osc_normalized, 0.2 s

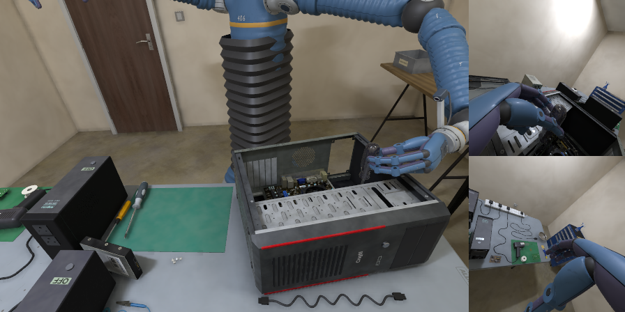R 870 12 627, 0 0 -100, 100 0 0, 116, tips 15 -27 139, 23 111 142, 6 111 142, -11 112 137. L 512 911 240, 50 -81 -31, -86 -50 -5, 28, tips 15 -19 145, 24 -62 141, 6 -62 142, -10 -36 58. Camera 1057 1096 598, -50 -67 -55, -76 64 -9

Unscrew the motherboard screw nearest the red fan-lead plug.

[0.000, 0.000, 0.000, 0.000, 0.000, 0.000, -1.00, 0.000, 0.000, 0.000, 0.000, 0.000, 0.000, 0.000, 0.000, 0.000, 0.000, 0.000, 0.000, -0.006, 0.013, -0.007, 0.000, 0.000, 0.000, 0.77, 0.000, 0.000, 0.000, 0.000, 0.000, 0.000, 0.000, 0.000, 0.000, 0.000, 0.000, 0.000]
